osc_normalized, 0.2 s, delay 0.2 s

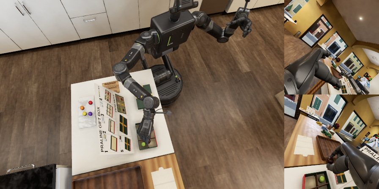R 660 -546 1018, 37 -18 -91, 60 -70 38, 12, tips 15 29 125, 15 66 126, 7 45 64, -10 43 57, -22 42 52. L 358 225 1232, 9 -99 5, -96 -10 -25, 96, tips 15 12 123, 21 -106 124, 4 -106 125, -13 -107 122, -28 -104 102. Base. Camera 797 -617 1940, -40 17 -90, 46 89 -4

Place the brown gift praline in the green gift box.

[0.001, 0.053, -0.211, 0.116, 0.134, -0.126, 1.00, 0.000, 0.000, 0.000, 0.000, 0.000, 0.000, 0.000, 0.000, 0.000, 0.000, 0.000, 0.000, 0.000, 0.000, 0.000, 0.000, 0.000, 0.000, 0.000, 0.000, 0.000, -1.00, 0.000, 0.000, 0.000, 0.000, 0.000, 0.000, 0.000, 0.000, 0.000, 0.000, 0.000, 0.000, 0.000, 0.000, 0.000, 0.000, 0.000, 0.000]
